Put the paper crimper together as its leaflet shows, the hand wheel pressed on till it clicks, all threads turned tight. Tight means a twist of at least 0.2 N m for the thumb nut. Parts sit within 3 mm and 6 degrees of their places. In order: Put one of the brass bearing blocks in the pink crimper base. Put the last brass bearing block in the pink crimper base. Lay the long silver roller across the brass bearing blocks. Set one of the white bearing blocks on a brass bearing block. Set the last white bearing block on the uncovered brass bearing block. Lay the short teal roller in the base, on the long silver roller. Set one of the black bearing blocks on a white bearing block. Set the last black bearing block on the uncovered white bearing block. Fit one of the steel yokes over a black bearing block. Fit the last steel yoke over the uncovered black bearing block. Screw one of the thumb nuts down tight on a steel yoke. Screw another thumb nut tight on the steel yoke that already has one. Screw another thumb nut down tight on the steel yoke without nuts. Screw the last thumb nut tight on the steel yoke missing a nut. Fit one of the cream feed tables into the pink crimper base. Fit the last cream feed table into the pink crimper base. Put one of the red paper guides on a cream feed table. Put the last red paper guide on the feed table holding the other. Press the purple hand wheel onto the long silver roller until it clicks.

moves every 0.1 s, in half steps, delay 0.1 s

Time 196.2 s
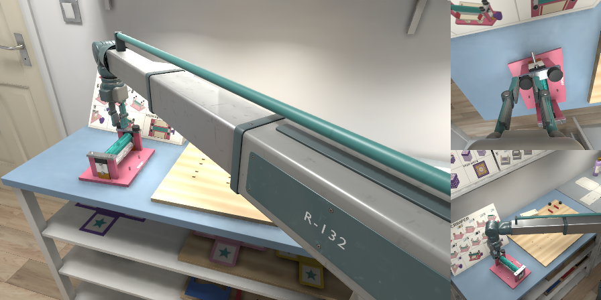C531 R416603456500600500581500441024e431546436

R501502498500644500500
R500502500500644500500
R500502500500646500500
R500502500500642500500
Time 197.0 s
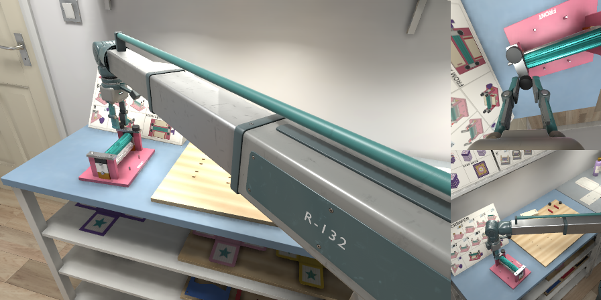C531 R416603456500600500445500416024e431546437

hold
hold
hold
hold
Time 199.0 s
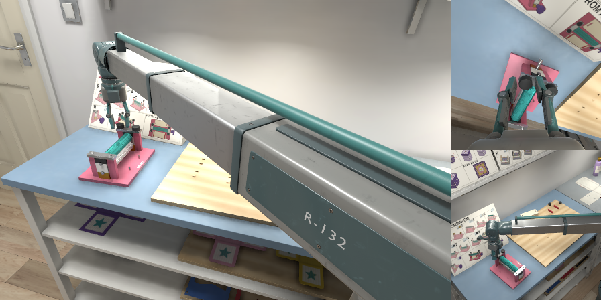C531 R416603456500600500589500545035e431546436

R500500500500356500500
R500500500500356500500
R500500500500356500500
R500500500500356500500
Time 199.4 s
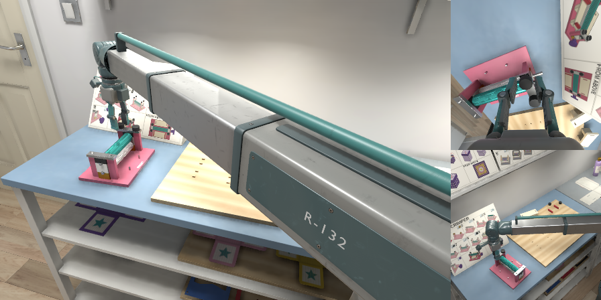C531 R416603456500600500527500596035e431546436

R500500500501356498500
R500500500501354498500
R500500500500354500500
R500500500500354500500
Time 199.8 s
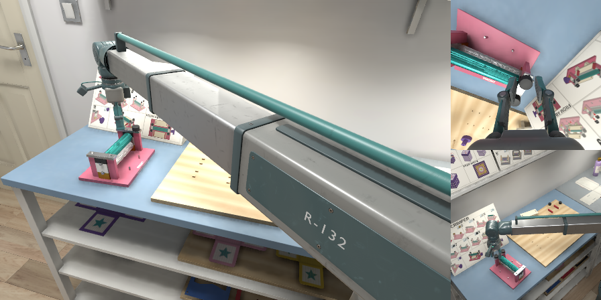C531 R416603456500600500447500585035e431546436

R500500500500356500500
R500500500500360500500
R500500500500374500500
R500500500500400500479
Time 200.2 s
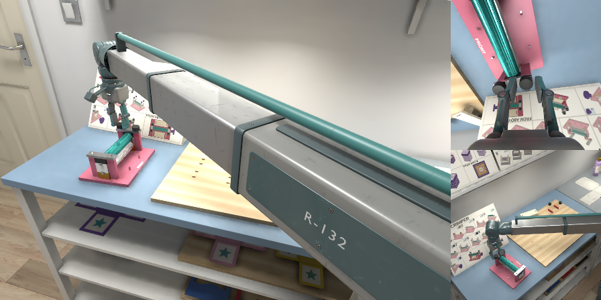C531 R416603456500600500405500530035e431546436

R500500500500460500500
R500500500500522500500
R500500500500580500500
R500500500500616500500
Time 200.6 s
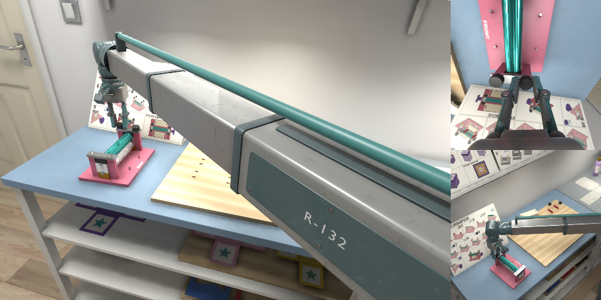C531 R416603456500600500401500511025e431546436

R500500500500636500500
R500500500500642500500
R500500500500644500500
R500500500500646500500
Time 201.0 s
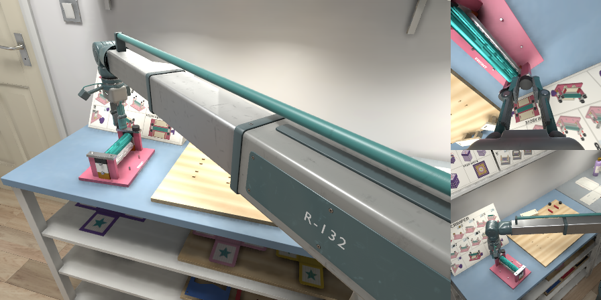C531 R416603456500600500443500582025e431546436

R500500500500646500500
R500500500500646500500
R500500500500644500500
R500500500500644500500
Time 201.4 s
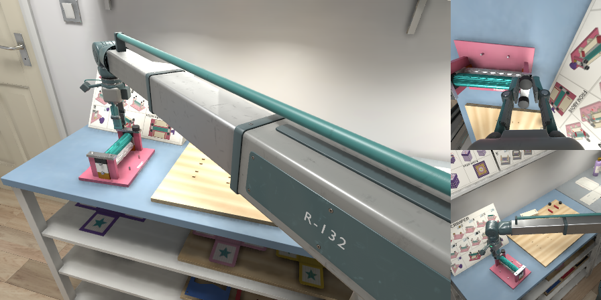C531 R416603456500600500523500597025e431546436

R501500498500644500500
R501500498500644500500
R501502498500646500500
R501502498500646500500
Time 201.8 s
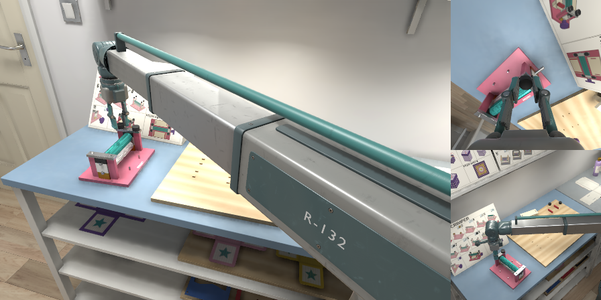C531 R416603456500600500581500558025e431546436

R500502500500646500500
R500502500500644500500
R500502500500644500500
R501502498500644500500
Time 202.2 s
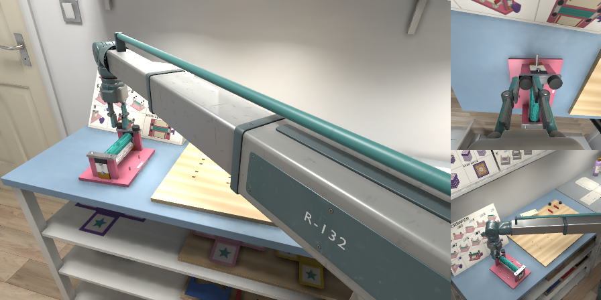C531 R416603456500600500595500469025e431546436

R501502498500646500500
R501502498500646500500
R500502500500644500500
R500502500500644500500
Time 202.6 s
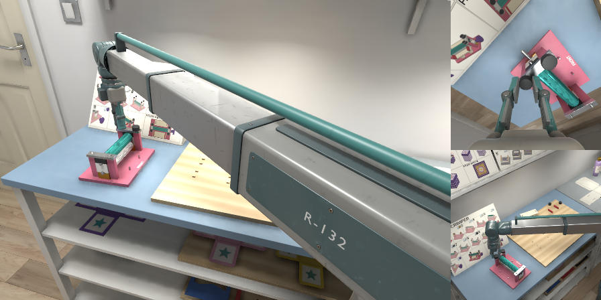C531 R416603456500600500541500409025e431546436

R500502500500644500500
R500502500500642500500
R501502498500626500500
R501502498500604500500
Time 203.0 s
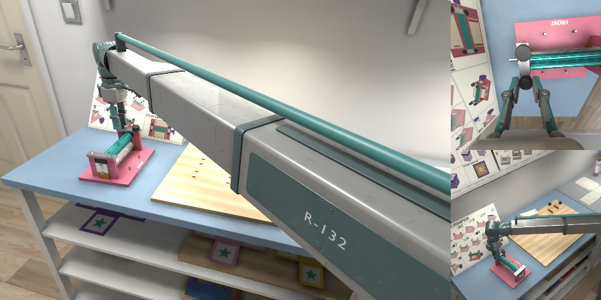C531 R416603456500600500463500407025e431546437

R500502500500568500500
hold
hold
hold
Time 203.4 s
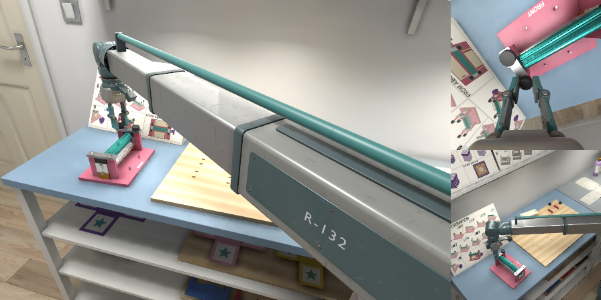C531 R416603456500600500438500422025e431546437

hold
hold
R500502500500472500510
R500502500500442500509
R500502500500404500500
